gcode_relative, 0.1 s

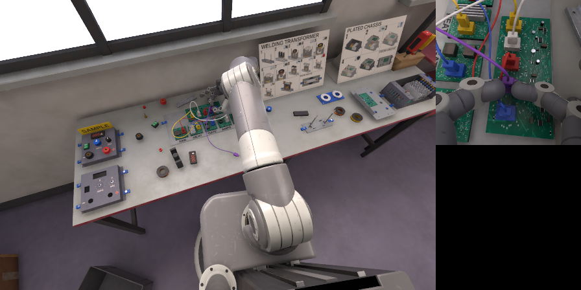R 703 86 45, -21 69 -69, 97 25 -5, 6, tips 0 -16 160, 30 94 176, 0 14 161, -30 94 176. Base. Camera 4 147 853, 49 -7 -87, -13 -99 0

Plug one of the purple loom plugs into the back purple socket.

G91 G1 X-0.4 Y0.2 Z-1.2 A0.4 B-0.9 C0.0 S0.0
